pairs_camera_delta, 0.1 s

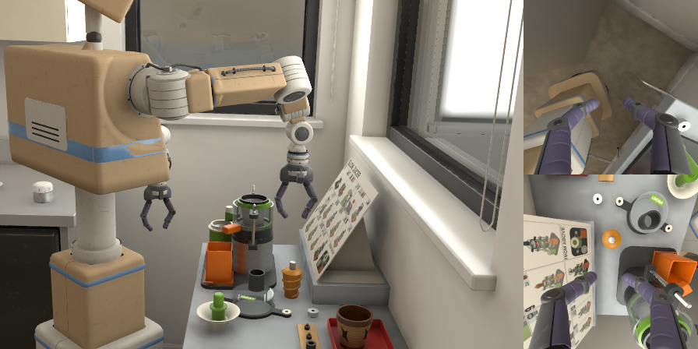R 92 110 1669, -4 97 26, -100 -3 -4, 38, tips 0 -29 146, 0 25 147. L -351 174 1992, -4 97 25, 87 -10 49, 35, tips 0 26 146, 0 -26 146. Base. Camera 1525, 4 -97 -26

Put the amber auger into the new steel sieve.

R: position x=+1 y=+40 z=-16 rotation rx=+0.0 ry=+0.0 rz=+0.0 grip=-8 thumb thumb_x=+0 thumb_y=+4 thumb_z=+0 index index_x=+0 index_y=-4 index_z=-1 | L: position x=+0 y=+0 z=+0 rotation rx=+0.0 ry=+0.0 rz=+0.0 grip=+1 thumb thumb_x=+0 thumb_y=+0 thumb_z=+0 index index_x=+0 index_y=+0 index_z=+0 | base forward=+0 left=+0 turn_left=+0.0
